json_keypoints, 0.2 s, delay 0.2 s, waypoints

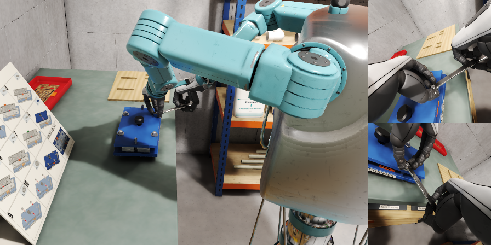R 499 -155 44, 0 0 -100, 100 -8 0, 0, tips 17 40 106, 20 52 108, 7 44 67. L 550 -53 70, -2 -22 -97, -90 42 -8, 16, tips 16 -32 125, 24 -62 125, 6 -63 125. Base. Camera -35 855 635, 41 -77 -49, -87 -49 5
{"right": {"points": [498.7, -154.5, 163.7, 488.6, -154.0, 43.7, 508.5, -155.6, 43.7], "thumb": [17.4, 40.1, 105.6], "index": [19.8, 51.7, 107.7], "middle": [6.8, 44.2, 67.4]}, "left": {"points": [552.3, -26.0, 187.3, 533.8, -45.5, 69.0, 565.9, -60.5, 71.8], "thumb": [15.8, -31.7, 124.5], "index": [24.0, -61.7, 125.0], "middle": [6.2, -62.7, 125.0]}, "base": [0.0, 0.0, 0.000]}

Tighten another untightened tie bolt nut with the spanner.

{"right": {"points": [498.4, -154.1, 164.1, 488.2, -153.4, 44.1, 508.3, -155.1, 44.1], "thumb": [18.3, 46.7, 103.1], "index": [20.8, 45.1, 104.2], "middle": [6.7, 44.2, 65.2]}, "left": {"points": [552.6, -26.3, 187.3, 533.0, -45.5, 69.0, 566.7, -61.5, 72.0], "thumb": [15.9, -30.2, 124.5], "index": [24.2, -63.2, 125.1]}, "base": [0.2, -0.1, 0.000]}
